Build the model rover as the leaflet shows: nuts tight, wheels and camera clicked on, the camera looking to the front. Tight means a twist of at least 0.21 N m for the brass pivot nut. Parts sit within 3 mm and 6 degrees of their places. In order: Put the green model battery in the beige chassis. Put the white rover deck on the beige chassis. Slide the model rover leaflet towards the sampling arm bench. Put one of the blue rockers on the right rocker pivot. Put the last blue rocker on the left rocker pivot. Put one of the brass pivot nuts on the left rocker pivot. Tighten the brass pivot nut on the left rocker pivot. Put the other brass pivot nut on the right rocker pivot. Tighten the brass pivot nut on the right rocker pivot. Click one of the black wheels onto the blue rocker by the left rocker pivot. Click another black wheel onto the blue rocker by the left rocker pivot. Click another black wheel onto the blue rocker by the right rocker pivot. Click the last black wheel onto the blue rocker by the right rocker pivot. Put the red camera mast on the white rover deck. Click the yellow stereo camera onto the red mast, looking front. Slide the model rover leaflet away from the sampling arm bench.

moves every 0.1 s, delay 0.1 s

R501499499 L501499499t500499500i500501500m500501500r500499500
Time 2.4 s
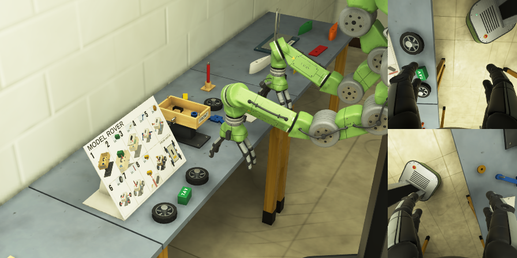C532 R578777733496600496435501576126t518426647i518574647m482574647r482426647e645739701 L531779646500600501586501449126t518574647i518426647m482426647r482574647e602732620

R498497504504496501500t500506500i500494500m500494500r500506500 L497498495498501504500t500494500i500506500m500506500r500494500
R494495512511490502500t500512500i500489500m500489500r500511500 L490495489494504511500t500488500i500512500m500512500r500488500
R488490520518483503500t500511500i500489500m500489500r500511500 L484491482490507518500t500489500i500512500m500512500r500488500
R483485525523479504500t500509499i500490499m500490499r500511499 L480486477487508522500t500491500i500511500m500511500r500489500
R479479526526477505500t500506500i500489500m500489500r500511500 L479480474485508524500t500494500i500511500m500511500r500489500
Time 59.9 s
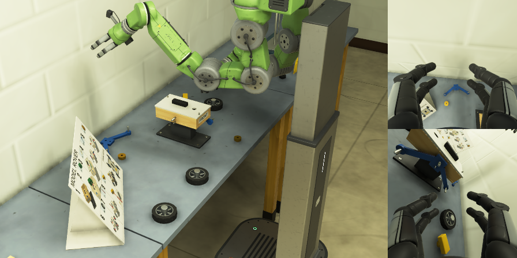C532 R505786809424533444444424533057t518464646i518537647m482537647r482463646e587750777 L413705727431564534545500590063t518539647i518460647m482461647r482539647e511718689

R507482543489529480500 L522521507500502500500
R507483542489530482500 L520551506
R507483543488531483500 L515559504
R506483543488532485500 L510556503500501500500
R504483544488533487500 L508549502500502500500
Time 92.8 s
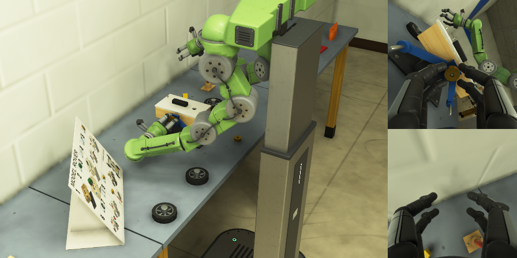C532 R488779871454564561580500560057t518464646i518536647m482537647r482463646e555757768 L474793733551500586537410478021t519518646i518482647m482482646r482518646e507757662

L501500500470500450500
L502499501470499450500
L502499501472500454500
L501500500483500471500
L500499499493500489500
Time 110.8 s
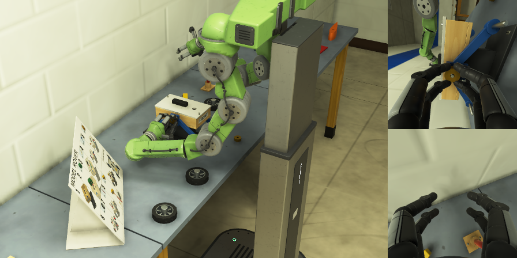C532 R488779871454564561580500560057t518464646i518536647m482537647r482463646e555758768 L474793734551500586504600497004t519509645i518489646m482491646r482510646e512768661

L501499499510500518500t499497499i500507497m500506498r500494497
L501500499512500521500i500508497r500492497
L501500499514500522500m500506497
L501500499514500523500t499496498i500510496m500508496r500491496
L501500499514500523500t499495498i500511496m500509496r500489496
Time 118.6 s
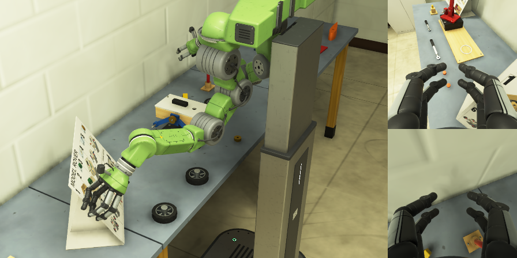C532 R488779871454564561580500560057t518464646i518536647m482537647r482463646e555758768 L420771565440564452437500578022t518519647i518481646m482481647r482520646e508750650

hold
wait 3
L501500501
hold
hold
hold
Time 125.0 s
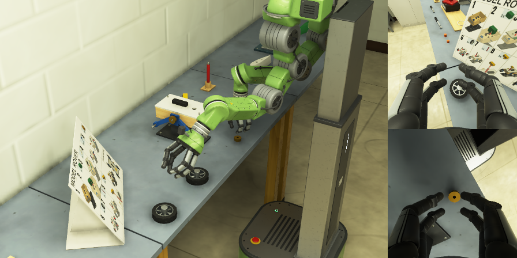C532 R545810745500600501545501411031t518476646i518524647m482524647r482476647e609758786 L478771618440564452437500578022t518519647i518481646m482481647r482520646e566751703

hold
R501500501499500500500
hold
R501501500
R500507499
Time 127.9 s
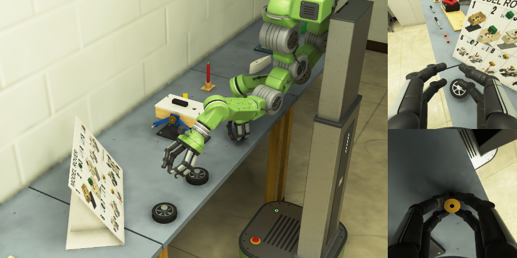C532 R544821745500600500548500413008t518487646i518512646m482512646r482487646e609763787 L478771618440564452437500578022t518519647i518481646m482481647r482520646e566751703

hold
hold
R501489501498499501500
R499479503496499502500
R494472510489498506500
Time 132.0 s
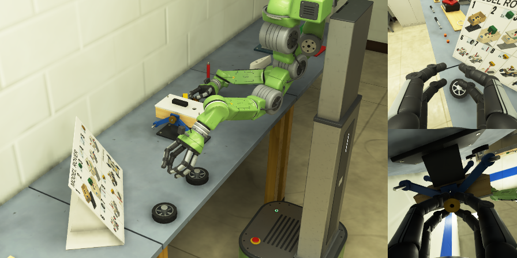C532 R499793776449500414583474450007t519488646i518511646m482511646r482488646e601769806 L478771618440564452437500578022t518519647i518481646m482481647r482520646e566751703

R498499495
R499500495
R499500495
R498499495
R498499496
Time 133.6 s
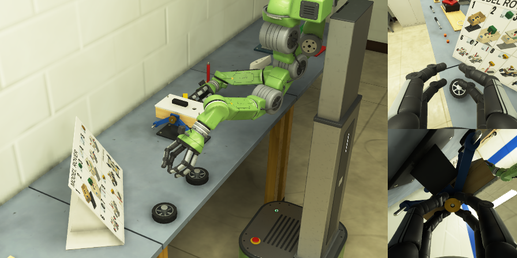C532 R497793773448501414560428464011t518485647i518512646m482511646r482490646e600768805 L478771618440564452437500578022t518519647i518481646m482481647r482520646e566751703

R501499498470500450500
R501500499470500450500r500506497
R501500500469500450500i500494498
R501500500469500450500
R501499500470500450500
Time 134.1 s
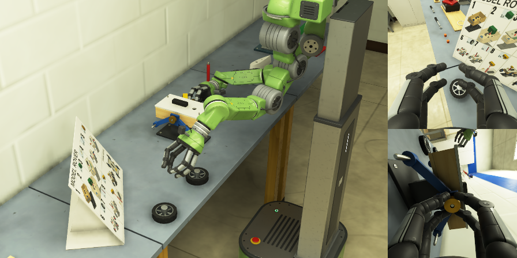C532 R497793773448500414477404513006t519489646i518511645m482511646r482490646e599766805 L478771618440564452437500578022t518519647i518481646m482481647r482520646e566751703

R502499500471500451500
R502499500471500451500
R502499500470500451500
R501499500470500451500
R501499500470500450500e495492501
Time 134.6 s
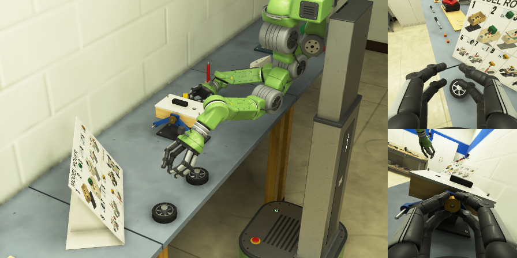C532 R497793773449501414417474549007t519489646i518511646m482511646r482492644e598764806 L478771618440564452437500578022t518519647i518481646m482481647r482520646e566751703

R502499501471500450500
R502499501471500450500
R502499500471501451500
R502499499470501451500
R502498499470501451500
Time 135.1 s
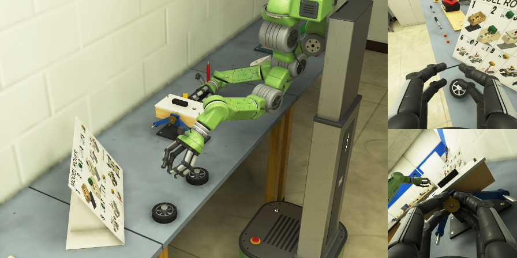C532 R497793773449501414439570538006t519488646i518510646m482517648r482489646e597761806 L478771618440564452437500578022t518519647i518481646m482481647r482520646e566751703

R502498500470500451500
R501499501470500451500
R501499501470500451500
R502499502471500450500
R502499502471500450500
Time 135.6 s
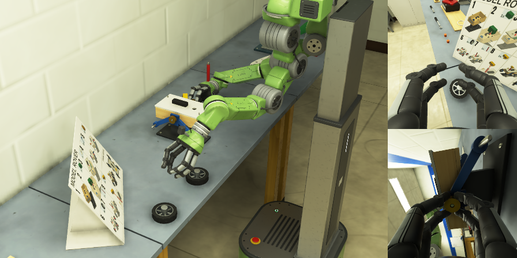C532 R497793773449500414520597488006t519489646i518511646m482511646r482490645e595757807 L478771618440564452437500578022t518519647i518481646m482481647r482520646e566751703

R502499502471501450500t499504498i500493497m500494498r500506498
R502499502473501456500
R501499502483500473500
hold
R502499501499500498500
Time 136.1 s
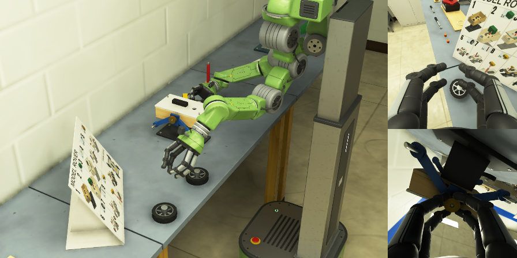C532 R497793773449500414577543454004t519489646i518509644m482511646r482490646e593753808 L478771618440564452437500578022t518519647i518481646m482481647r482520646e566751703

hold
hold
R501499502501500502500t500503498i500497499m500495498r500505498
R501499502502500503500t500501500i500499500m500499500r500501500
R501499502504500506500t500499500i500501500m500501500r500499500
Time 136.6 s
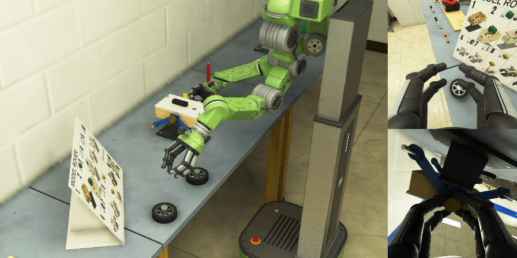C532 R497793773449500414578542453005t519489646i518510645m482511646r482490646e593753808 L478771618440564452437500578022t518519647i518481646m482481647r482520646e566751703

R502499502507500513500t500498500i500501500m500501500r500499500
R502500503516500528500t500497500i500501500m500502500r500498500
R502500503525499543500t500497500i500501499m500503499r500498499
R502500502530499550500t500496500i500502499m500505499r500496499
R502499501531500552500i500503499
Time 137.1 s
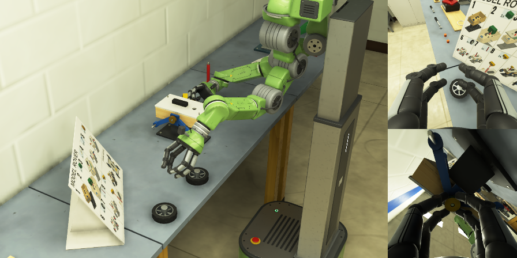C532 R498793774449500414555577467011t519486646i518513645m482513647r482486646e594755807 L478771618440564452437500578022t518519647i518481646m482481647r482520646e566751703

R502499501530500552500m500503500r500497500
R502500500530500552500i500499500r500499500
R502499500531500552500i500500501
R502499500531500552500t500499501i500502502m500501501r500499501
R501499501531499552500
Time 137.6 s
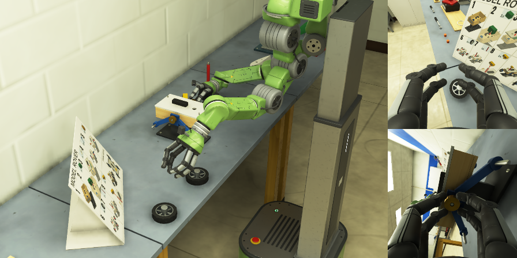C532 R498793774449501414468593520016t519483646i518515645m482517646r482483646e597760807 L478771618440564452437500578022t518519647i518481646m482481647r482520646e566751703

R501500501530499551500i500502501
R501499500530500552500i500502500
R501499500530500552500
R501499500531500552500i500501500
R502499501531500552500
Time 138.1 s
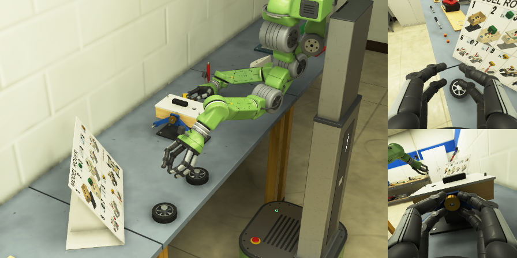C532 R498793774449500414415510551020t519482647i518518646m482518647r482482647e598764806 L478771618440564452437500578022t518519647i518481646m482481647r482520646e566751703

R502499501530499551500
R501499501531499552500
R501499500531500552500
R501500500530500551500
R501499500530500551500
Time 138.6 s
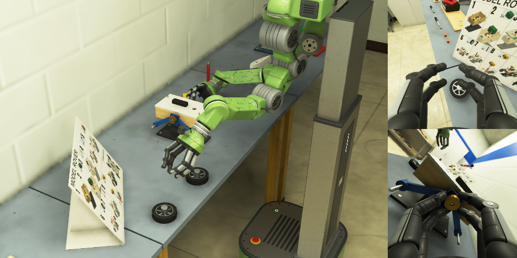C532 R498793774449500414460411523020t519482647i518518646m482518647r482482647e600767806 L478771618440564452437500578022t518519647i518481646m482481647r482520646e566751703

R501499500531499552500
R502500500531500552500
R501499501531500552500
R501499501531500552500
R501499500531500552500
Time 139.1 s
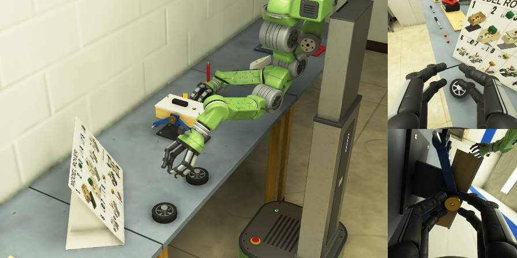C532 R498793774449500414540412476020t519482647i518518646m482518647r482482647e600768806 L478771618440564452437500578022t518519647i518481646m482481647r482520646e566751703

R501500499531500552500
R500499498528499548500
R500499499518500531500
R501500500507500512500
hold
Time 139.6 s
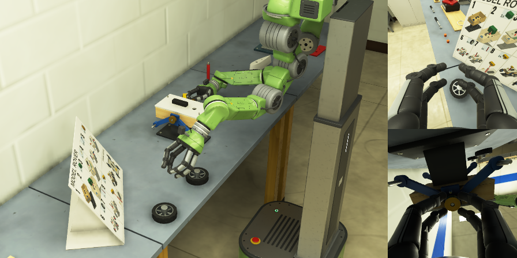C532 R498793774449500414585489449020t519482647i518518646m482518647r482482647e600769806 L478771618440564452437500578022t518519647i518481646m482481647r482520646e566751703

hold
R501499500500500499500t500504500i500498500m500497500r500503500
R501499500499500497500t500506500i500496500m500494500r500505500
R501499500495500492500t500506500r500505500
R502499500491500485500i500496500m500495500r500505500
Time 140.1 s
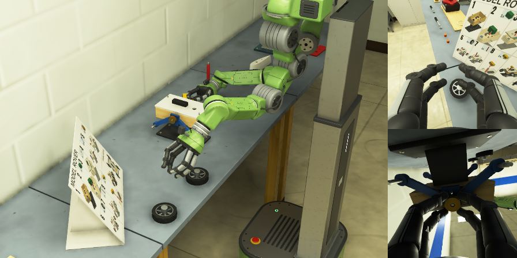C532 R498793774449501414585486449014t519486647i518516646m482515647r482485647e600769806 L478771618440564452437500578022t518519647i518481646m482481647r482520646e566751703

R502499501483500472500i500496500m500499499
R501500501476501460500t499504498i500497499m500495498r500504498
R501500500473501454500t499507497i500493497m500491496r500507497
R502499500472500452500t500510495i500488494m500486494r500511494
R502499500471500452500t500509496i500490495m500488495r500510495
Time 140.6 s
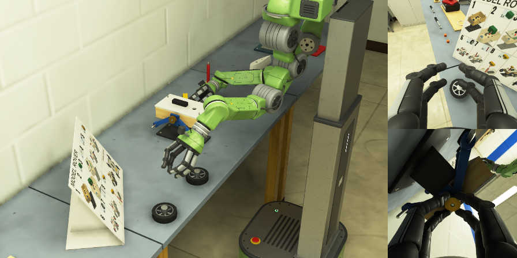C532 R498793774448501414556424466007t518489646i518512646m482512646r482489646e600769805 L478771618440564452437500578022t518519647i518481646m482481647r482520646e566751703

R502499501471500452500t500509496i500490496m500488495r500511495
R502499501472500453500m500489496
R502499501472500453500
R502499501471501452500
R502499501471501452500
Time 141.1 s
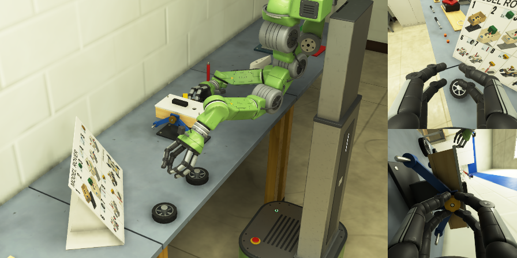C532 R498793773449501414475404514005t519490646i518511645m482510646r482490645e599768806 L478771618440564452437500578022t518519647i518481646m482481647r482520646e566751703

R502499501472500453500
R502499501473500455500
R502499502479500465500
R502499502486500477500
R502499502489500483500
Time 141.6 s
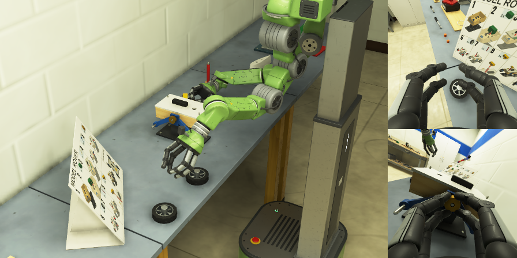C532 R498793773449501414421460546005t519490646i518511645m482510646r482490645e599766806 L478771618440564452437500578022t518519647i518481646m482481647r482520646e566751703

R502499502490501484500
R501499502491501485500
R502499501490500483500
R502499502483500472500
R501499502476500460500
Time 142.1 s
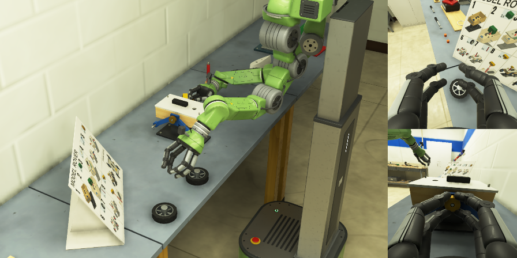C532 R498793773449501414414503551005t519490646i518511645m482510646r482490645e599765806 L478771618440564452437500578022t518519647i518481646m482481647r482520646e566751703

R501499502472500454500
R502499502472501453500
R502499501472501452500
R502499500471500452500
R502499500470500452500t499505498i500498499m500487495r500507497
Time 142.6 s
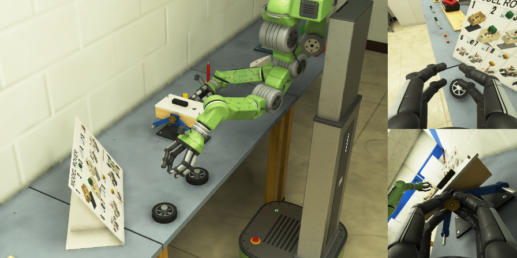C532 R498793774448501414448579533003t519490646i518509645m482518648r482488646e598764806 L478771618440564452437500578022t518519647i518481646m482481647r482520646e566751703

R501499500471500452500i500497499m500489496r500508497
R501499501471500453500t499506498i500493497m500492497r500509496
R502499501471500453500
R501499501472500452500t499507497i500490496m500490496r500511495
R501499501472500452500
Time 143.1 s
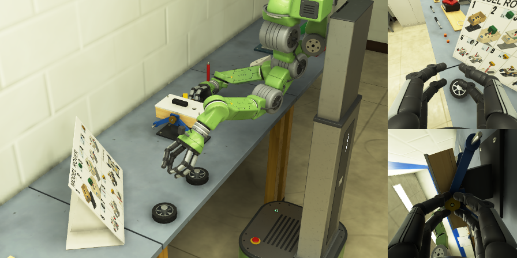C532 R498793774449500414529594483003t519491646i518510645m482511646r482489646e597761807 L478771618440564452437500578022t518519647i518481646m482481647r482520646e566751703

R502499501472501452500
R502499501473501456500i500493497r500510496
R501499501483500472500
R501499501493500489500
R501499501499500498500t499506497m500491496
